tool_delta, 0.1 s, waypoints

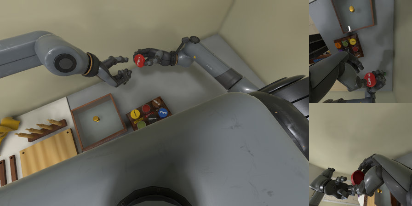R -53 437 358, -65 -34 -68, -76 24 61, 45, tips 17 15 124, 26 77 124, 6 76 125, -13 42 56. L -108 406 304, 65 34 68, 3 -90 43, 29, tips 17 -24 123, 26 -70 125, 6 -70 124, -13 -41 67. Base. Head -23 69. Camera 747, 0 93 36, 100 0 0

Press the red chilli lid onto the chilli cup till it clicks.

R500500501500500500485t501513498i500494499m500494498r500499501 L500498508500500500501t500501500i500500500m500499500r500500500 B500500500 E499499
